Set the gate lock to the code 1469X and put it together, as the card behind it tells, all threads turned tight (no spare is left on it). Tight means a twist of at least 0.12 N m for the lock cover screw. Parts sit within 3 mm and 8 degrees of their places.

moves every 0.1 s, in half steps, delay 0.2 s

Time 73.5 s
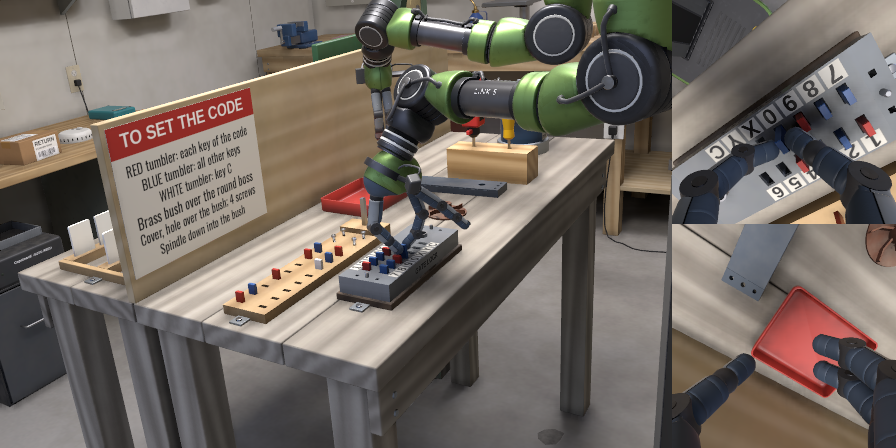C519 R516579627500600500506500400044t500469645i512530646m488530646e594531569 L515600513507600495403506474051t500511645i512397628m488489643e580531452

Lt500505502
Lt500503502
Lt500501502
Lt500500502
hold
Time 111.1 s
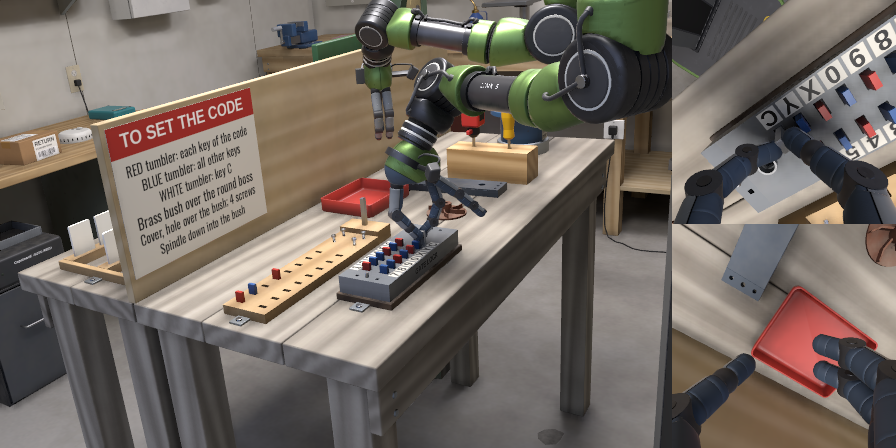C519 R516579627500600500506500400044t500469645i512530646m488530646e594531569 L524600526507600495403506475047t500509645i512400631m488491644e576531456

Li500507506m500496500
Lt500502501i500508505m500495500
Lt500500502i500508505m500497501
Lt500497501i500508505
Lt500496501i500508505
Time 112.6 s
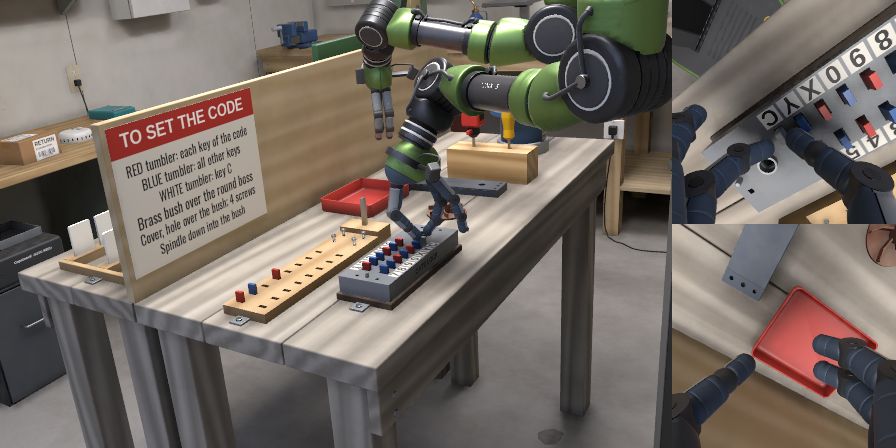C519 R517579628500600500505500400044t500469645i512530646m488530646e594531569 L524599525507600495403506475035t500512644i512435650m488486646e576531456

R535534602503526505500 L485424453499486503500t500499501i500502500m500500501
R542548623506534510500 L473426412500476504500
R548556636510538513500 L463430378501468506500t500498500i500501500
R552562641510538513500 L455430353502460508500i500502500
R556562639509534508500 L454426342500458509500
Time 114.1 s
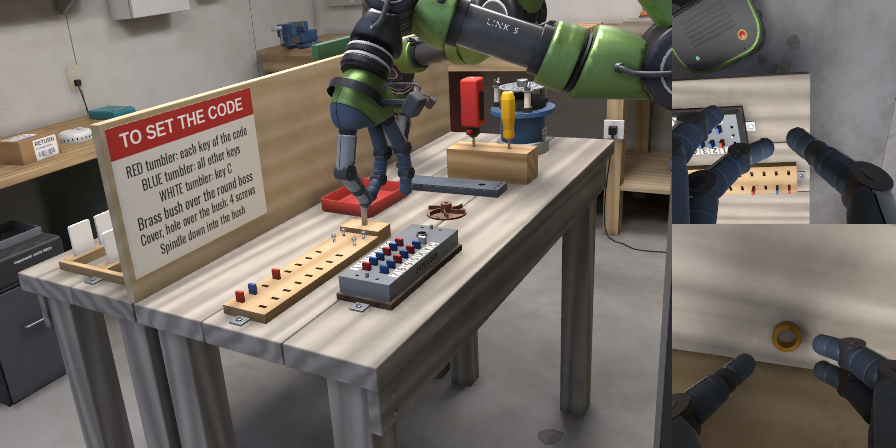C519 R530603681492600505467502406044t500469645i512530646m488530646e579524595 L502560459501600501434501425029t500511645i512445651m488485647e594529454

Li500502500
Li500502500
L501498497i500502500
Li500502500
R501500497
R502516495 Li500502499
R501534493
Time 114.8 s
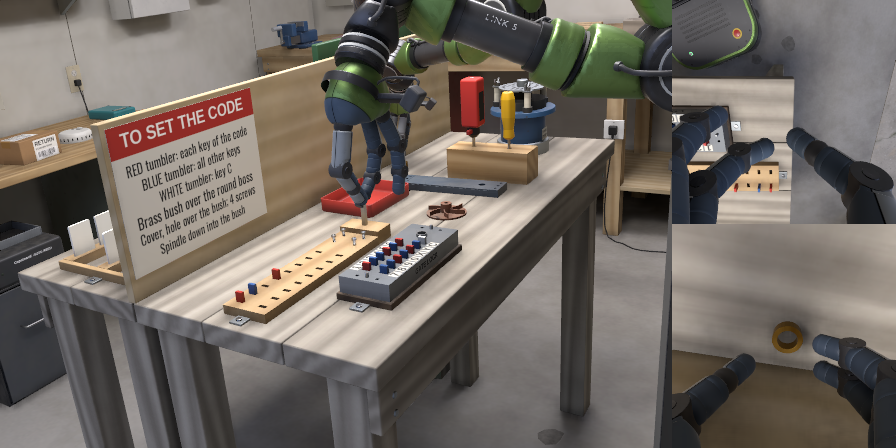C519 R530604681492600506467502406044t500469645i512530646m488530646e579524595 L501559455500600500437500423027t500511645i512448651m488485647e593530455

R501546493501502502500 Li500502499
R500548496 Li500503500
R501534497 Li500504500
hold
hold
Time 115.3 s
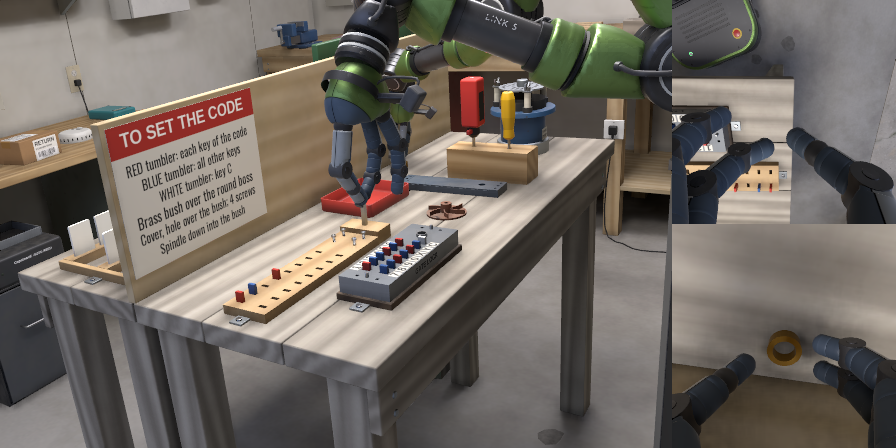C519 R530611681491599506466502406044t500469645i512530646m488530646e577523597 L501559455500600500437500423025t500511645i512451650m488485647e593530455

Li500502499
Li500502499
Li500502499
Rt500504500i500497500m500496500 Li500503499
Rt500505500i500496500 Li500503499
Rm500496500 Li500503499
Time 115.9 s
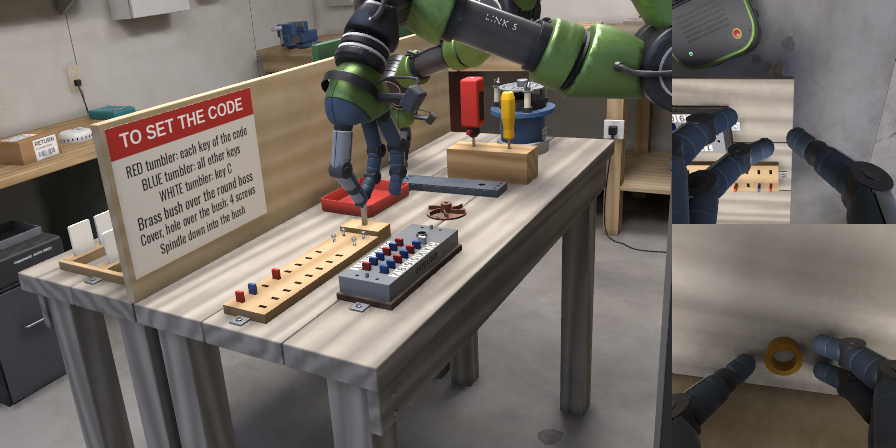C519 R530612681491599506466502406044t500469645i512530646m488530646e577522598 L501559455500600500437500423023t500511645i512456649m488485647e593530455

Rt500505500i500496500m500496500 Li500503499
R502500499t500504500i500496500m500496500 Li500503499
Rt500504500i500496500m500496500 Li500503499
Rt500504500m500496500
R502500499t500504500i500496500m500496500
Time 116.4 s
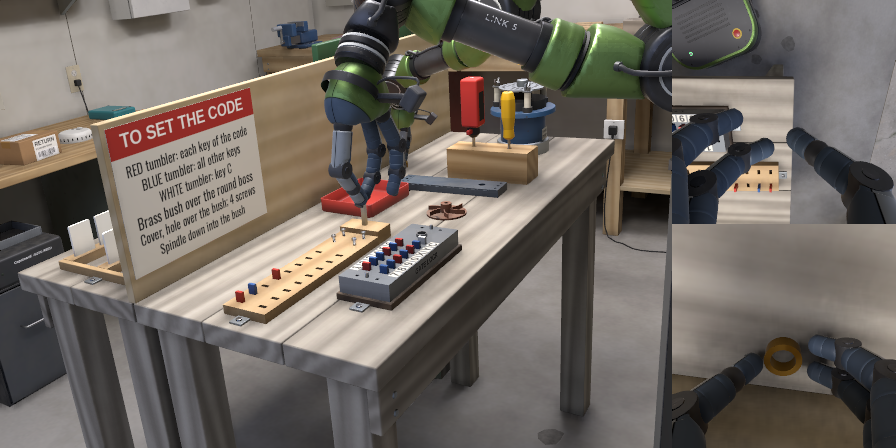C519 R530612681491599506466502406032t500476645i512526646m488524646e577522598 L501559455500600500437500423021t500511645i512461647m488485647e593530455

Rt500504500m500496500
Rt500504500i500496500m500496500
Rt500499500i500496501m500501500
Rm500501500
Ri500499501
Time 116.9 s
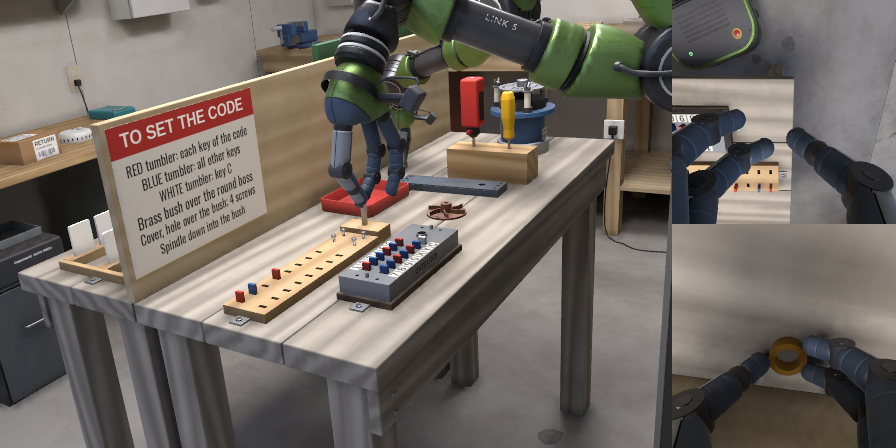C519 R530612681491599506466502406025t500480646i512522646m488521647e577522598 L501559455500600500437500423020t500511645i512462647m488485647e593530455

Rt500505499i500499499m500497499
Rt500508498i500496499m500494499
Rt500510497i500494498m500492498
R502498499
R502488499
R502474499
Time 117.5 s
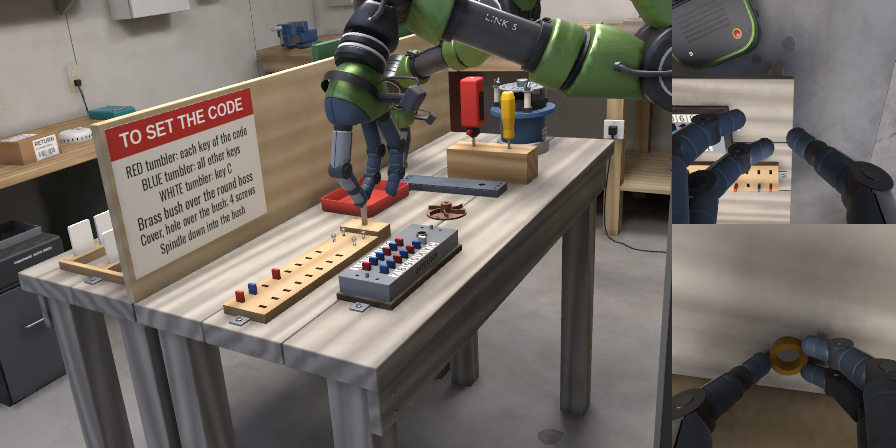C519 R530612681491599506466502406022t500482645i512522646m488520646e577522598 L501559455500600500437500423020t500511645i512462647m488485647e593530455

R502458499
R502452499
R501460497
hold
hold
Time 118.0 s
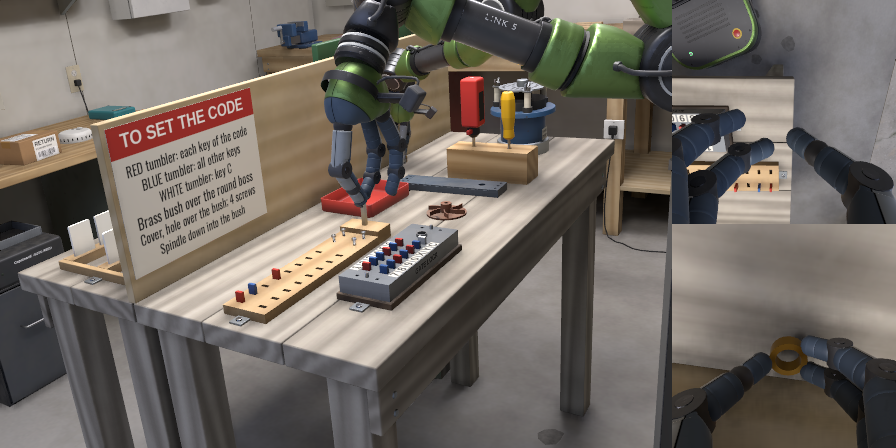C519 R530607681491599506466503406022t500482645i512522646m488520646e579524595 L501559455500600500437500423020t500511645i512462647m488485647e593530455

hold
hold
R500492479499492498500
R498486455499484498500
R497478421499474498500
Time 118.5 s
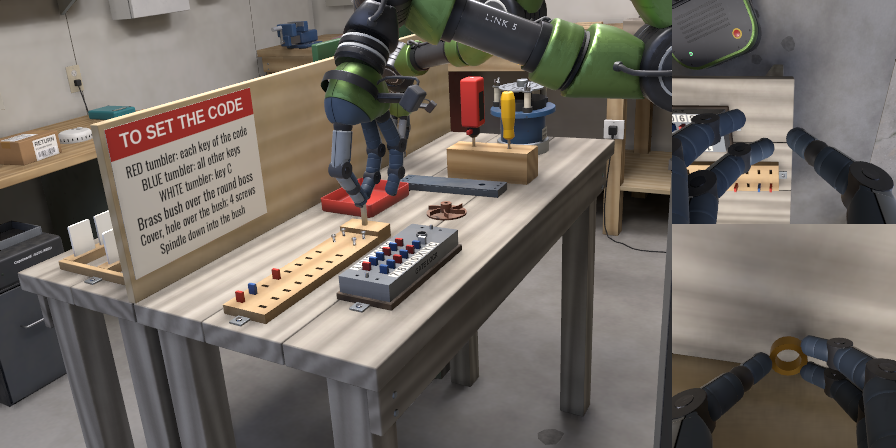C519 R530604680491599506468503405022t500482645i512522646m488520646e579524594 L501559455500600500437500423020t500511645i512462647m488485647e593530455

R496472392499466498500
R493466366498458497500
R492464348498452497500
R491464339500450496500
R493468334501450497500
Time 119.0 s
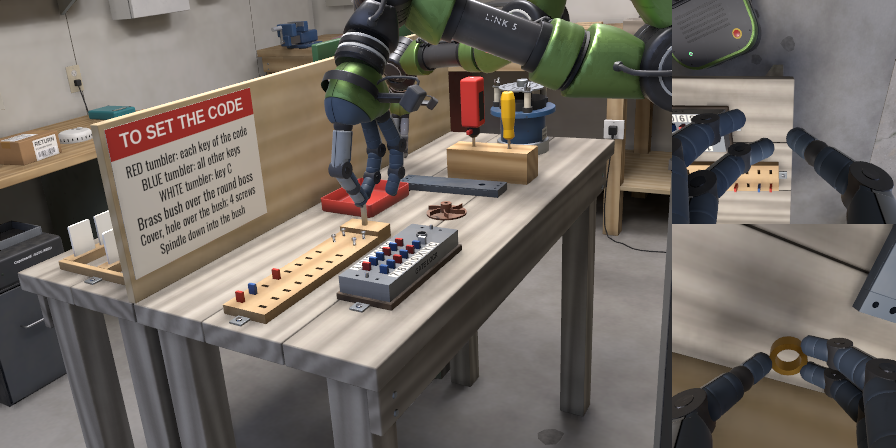C519 R528599657492600503492502400022t500482645i512522646m488520646e589530579 L501559455500600500437500423020t500511645i512462647m488485647e593530455

R495472333499450498500
R494476331499452498500
R495480330499454498500
R495482330499456498500
R495484330499456498500
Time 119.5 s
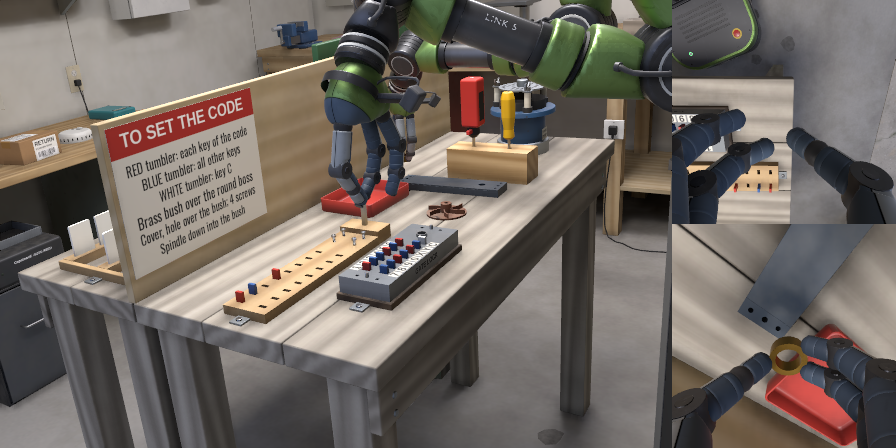C519 R526594628494600502521503402022t500482645i512522646m488520646e605531563 L501559455500600500437500423020t500511645i512462647m488485647e593530455

R495486330499456498500
R495488330499456498500
R498488331496456498500
R498490331496454498500
R498490331496452500500
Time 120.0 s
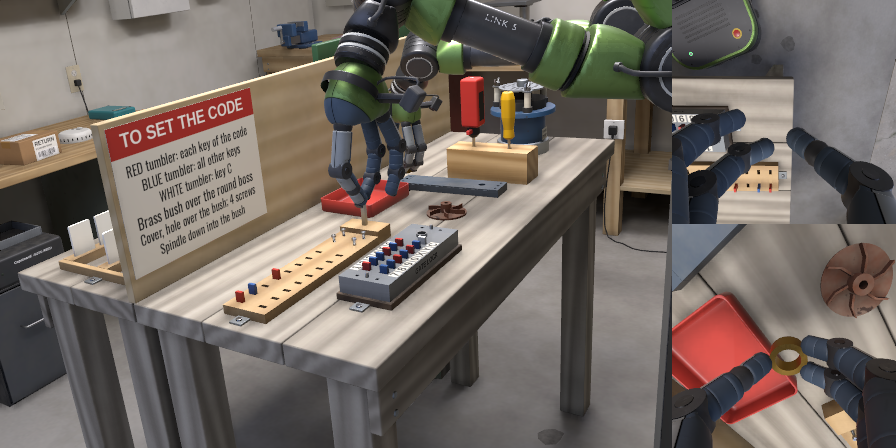C519 R525592596495600501549503413022t500482645i512522646m488520646e620529562 L501559455500600500437500423020t500511645i512462647m488485647e593530455

R500492330494450501500
R502492329495448503500
R504494330493448504500
R505494331493448504500
R507500342493450504500
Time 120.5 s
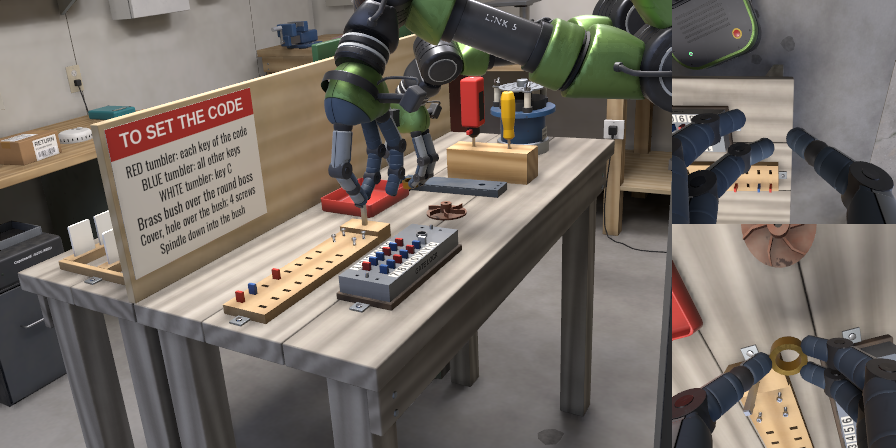C519 R524590560495600497577502436022t500482645i512522646m488520646e624528570 L501559455500600500437500423020t500511645i512462647m488485647e593530455

R507508358494456506500
R505522391496466505500
R502534423495476503500
R502544455497486502500
R502546478
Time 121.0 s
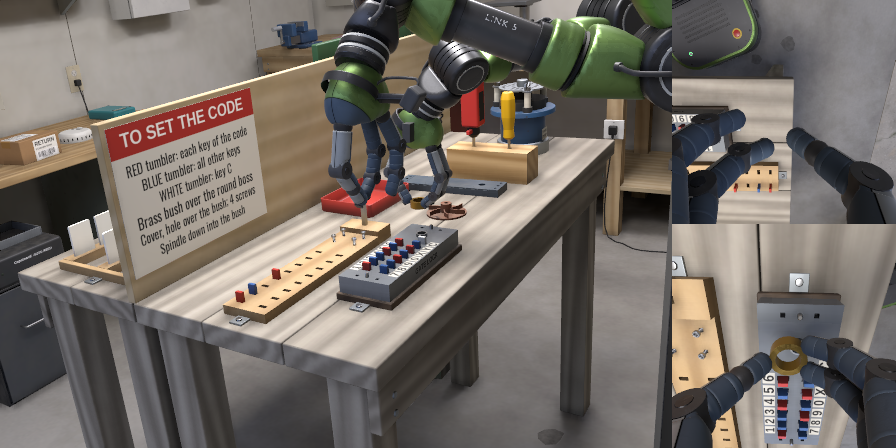C519 R524593537494600493590503457022t500482645i512522646m488520646e619529576 L501559455500600500437500423020t500511645i512462647m488485647e593530455

R502536492m500492498
hold
hold
hold
hold
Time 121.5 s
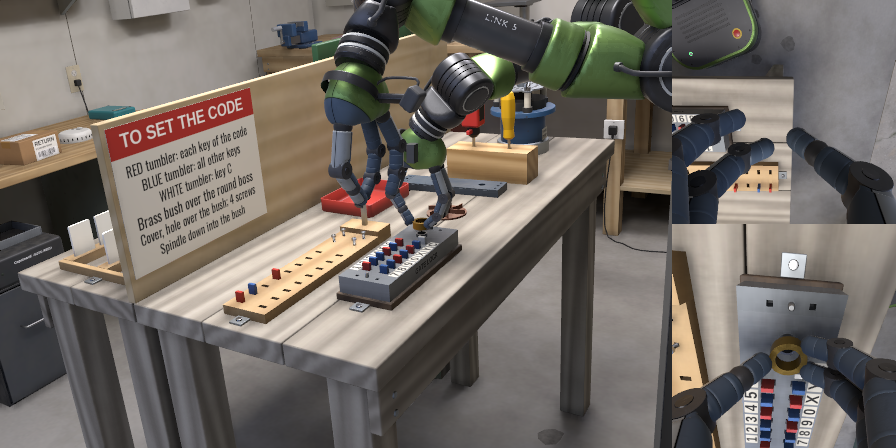C519 R524598535493599492591503459021t500482645i512521646m488519646e618529576 L501559455500600500437500423020t500511645i512462647m488485647e593530455

R502500499
R500504500
R500510500
R500512500
R501514502
R503514501
R503516501
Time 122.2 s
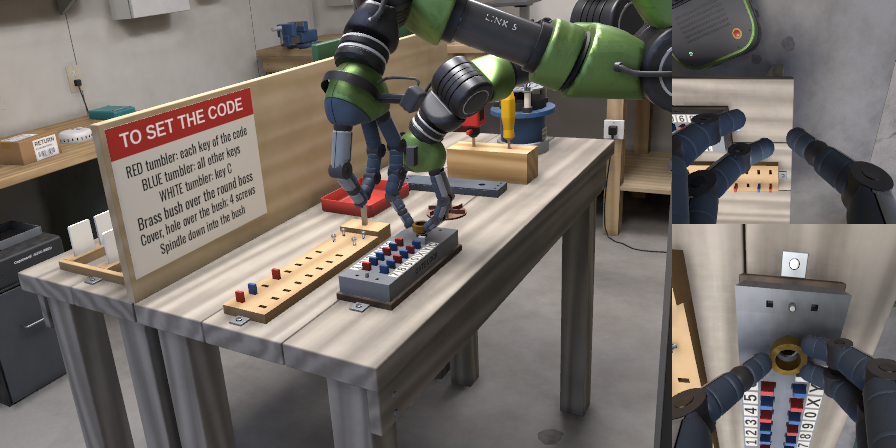C519 R524600535493599492591503459021t500482645i512521646m488519646e617529575 L501559455500600500437500423020t500511645i512462647m488485647e593530455

R502512499
hold
R500504500
hold
hold
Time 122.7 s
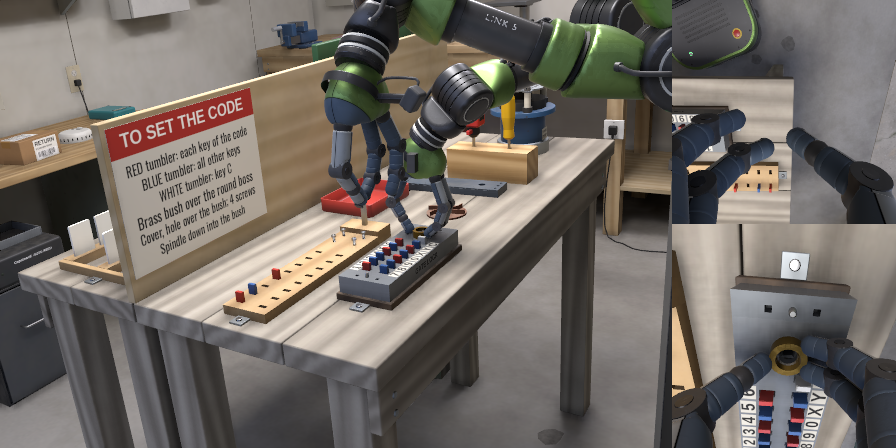C519 R524602535493599492591503459021t500482645i512521646m488519646e617529575 L501559455500600500437500423020t500511645i512462647m488485647e593530455

hold
R500500500
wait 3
Rt500504499i500497500m500495498
Rt500501500i500499500m500499500
R502502499t500499500i500501500m500501500
Rt500498500i500503500m500502500
Rt500497500i500504500m500503500
Rt500493500i500507500m500506500
Rt500485500i500517501m500514500
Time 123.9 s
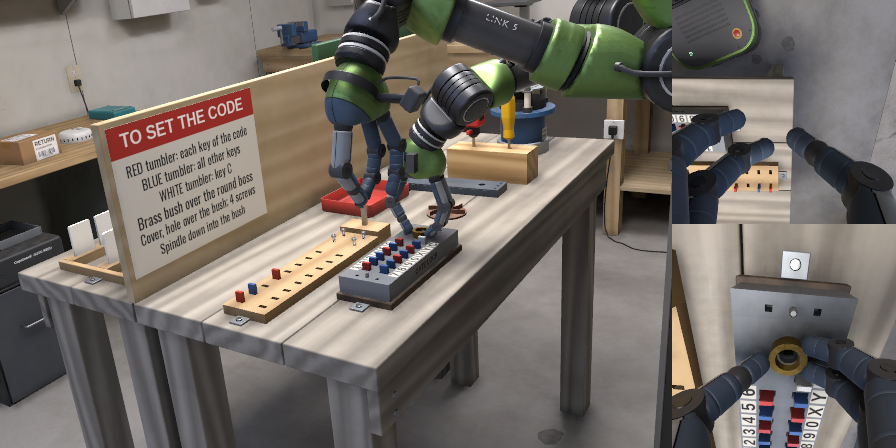C519 R524602535493599492591503459027t500479645i512523645m488522647e617529575 L501559455500600500437500423020t500511645i512462647m488485647e593530455

R503500501t500478500i500529500m500520500
Rt500481500i500532500m500518500
Ri500529499
Ri500520498
Ri500505499
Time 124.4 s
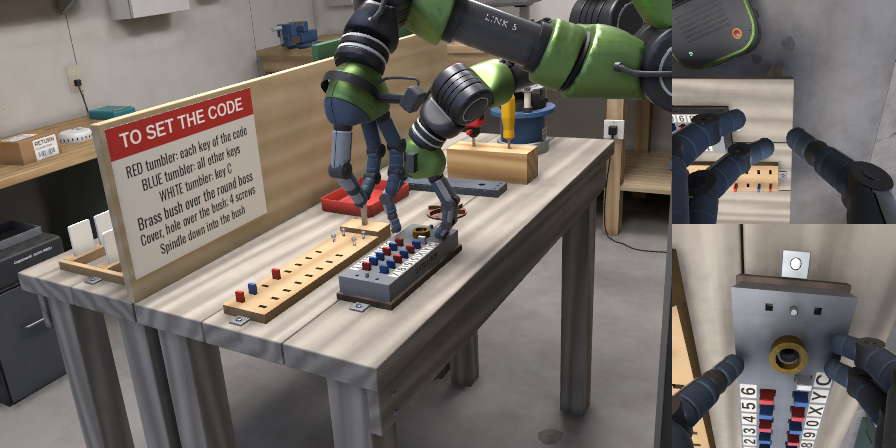C519 R524602535494599492591503459074t500456645i512552646m488543647e617529575 L501559455500600500437500423020t500511645i512462647m488485647e593530455

Ri500489501
Ri500485502
R502492499i500487502
R502472499i500493501
R501452506500502500500i500494500
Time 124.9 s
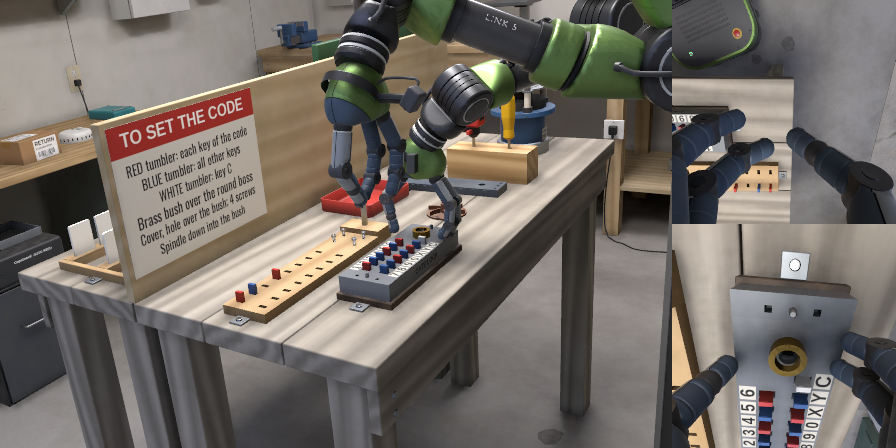C519 R524602535494599492591503458075t500455645i512549646m488544647e617529575 L501559455500600500437500423020t500511645i512462647m488485647e593530455

R504440523499512498500
R511444551499528494500i500499500
R520458592500550488500
R528476631503570485500
R534492658505584484500
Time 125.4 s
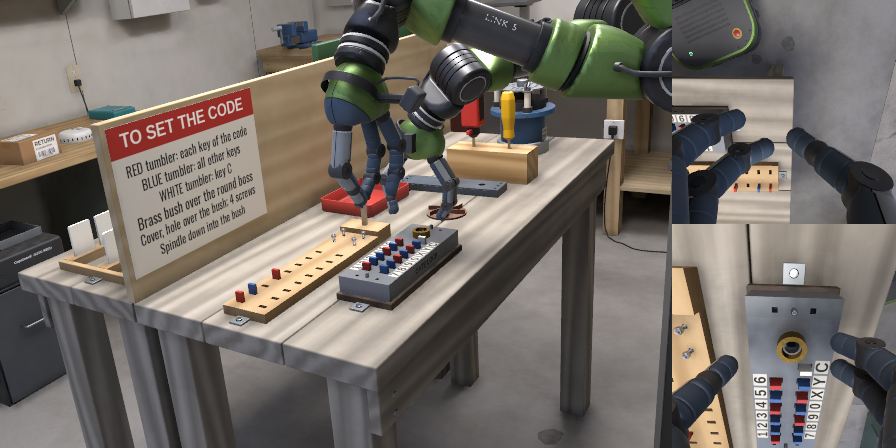C519 R526592544496600492583499445072t500455645i512544647m488544647e620529575 L501559455500600500437500423020t500511645i512462647m488485647e593530455

R538502672505592485500
R539508678508594486500
R538510681509594488500
R538514681510592490500
R538516681511590491500
